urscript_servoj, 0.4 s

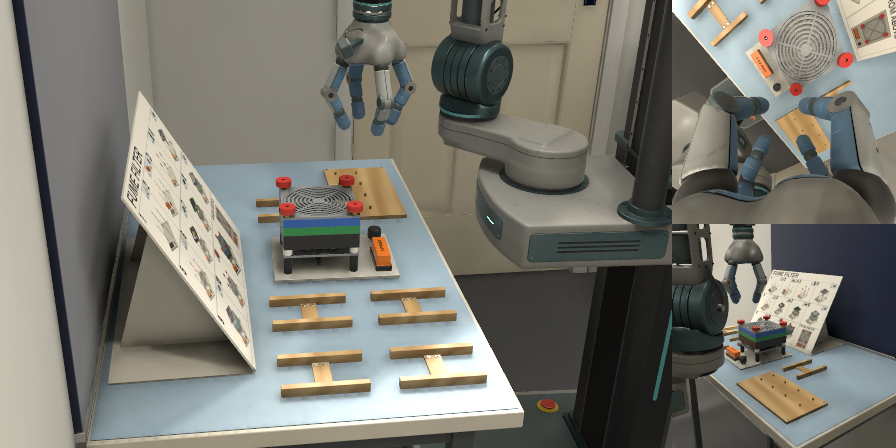R joints 46 -87 -10 112 1 77 116, 387 65 228, 1 0 -100, 25 -97 0, 60, tips 0 -40 158, 39 0 157, 0 39 158, -39 0 157. Torso joints 544. Base. Camera 564 1417 696, -8 -90 -44, -100 9 1
servoj([0.7943, -1.5204, -0.1674, 1.9631, 0.0220, 1.3423, 2.0207])
rq_move(159)
set_thumb([0.000, -0.040, 0.158])
set_index([0.039, 0.000, 0.157])
set_middle([0.000, 0.039, 0.158])
set_ring([-0.039, 0.000, 0.157])
set_torso([0.544])
set_base([0.000, 0.000, 0.0000])

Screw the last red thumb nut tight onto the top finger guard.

servoj([0.7943, -1.5336, -0.1883, 1.9775, 0.0257, 1.3485, 1.8600])
rq_move(160)
set_middle([0.000, 0.040, 0.157])
set_base([0.000, 0.000, -0.0003])
